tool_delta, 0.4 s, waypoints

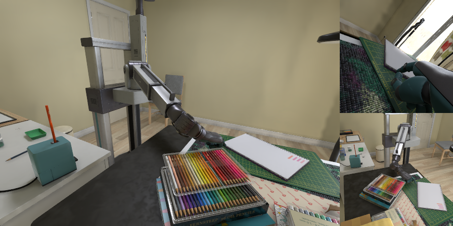R 220 405 633, 27 96 6, 94 -27 21, 0, tips 33 78 95, 29 110 115, 6 29 74, -8 26 68, -19 29 66. Camera 412, 1 32 95, 100 -2 0

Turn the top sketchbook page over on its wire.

R500499507t500500500i500501500m500500500r499500500l501500499
